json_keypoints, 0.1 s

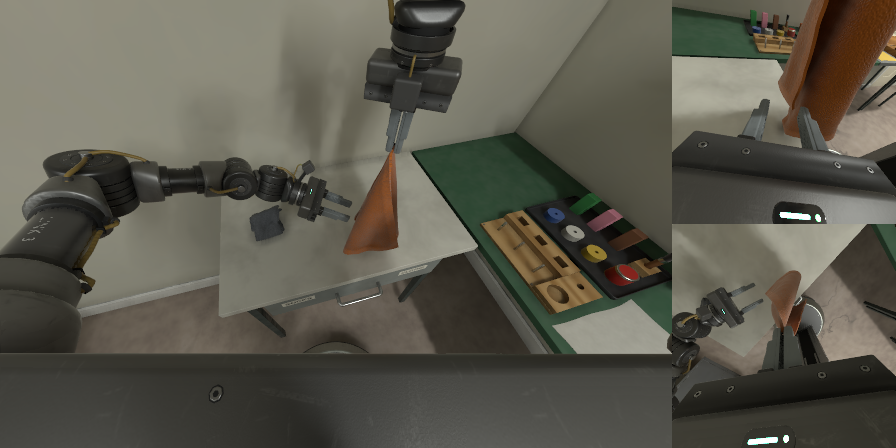R 447 -98 1192, 0 0 -100, -34 -94 0, 3. L 504 -27 942, -15 -93 -34, -99 16 0, 40. Base. Head 0 55. Camera 123 0 1421, 57 0 -82, 0 -100 0
{"right": {"points": [447.1, -97.6, 1312.2, 451.1, -86.9, 1192.2, 443.5, -108.3, 1192.2]}, "left": {"points": [521.7, 84.9, 982.6, 474.0, -21.8, 941.8, 533.5, -31.3, 941.8]}, "base": [0.0, 0.0, 0.000], "head": [0.001, 0.959]}

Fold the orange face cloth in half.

{"right": {"points": [446.5, -97.5, 1312.5, 450.2, -88.1, 1192.5, 443.4, -106.9, 1192.5]}, "left": {"points": [505.5, 66.0, 983.9, 462.7, -42.6, 943.0, 522.5, -49.5, 943.1]}, "base": [0.1, 0.0, 0.000]}
